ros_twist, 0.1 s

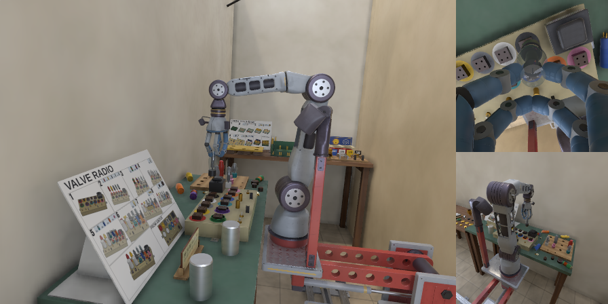R 630 43 210, 0 -1 -100, -35 -94 1, 16, tips 18 -15 145, 18 17 145, -18 4 142, -18 -4 142. Base. Camera 406 1179 426, 15 -97 -18, -99 -16 4

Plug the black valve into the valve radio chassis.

twist: {linear: {x: -0.010, y: 0.025, z: -0.130}, angular: {x: 0.00, y: -0.04, z: 0.21}}
gripper: {position: 0.001}
thumb: {thumb_x: 0.000, thumb_y: 0.000, thumb_z: 0.000}
index: {index_x: 0.000, index_y: 0.000, index_z: 0.000}
middle: {middle_x: 0.000, middle_y: 0.000, middle_z: 0.000}
ring: {ring_x: 0.000, ring_y: 0.000, ring_z: 0.000}
cmd_vel: {linear: {x: 0.000, y: 0.000}, angular: {z: 0.00}}
